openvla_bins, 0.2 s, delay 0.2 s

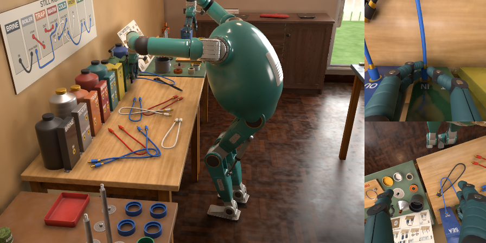R 53 -534 2196, 1 89 45, -37 43 -82, 126, tips 0 -75 146, 12 74 147, -12 74 147. L -289 -267 2191, -4 89 45, -16 44 -88, 6, tips 0 11 144, 12 -11 146, -12 -13 147. Base. Camera 821, -2 -89 -45

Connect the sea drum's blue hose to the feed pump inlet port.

128 128 128 128 128 128 255 128 128 128 128 128 128 128 128 128 128 128 128 128 128 128 0 128 128 128 128 128 128 128 128 128 128 128 128
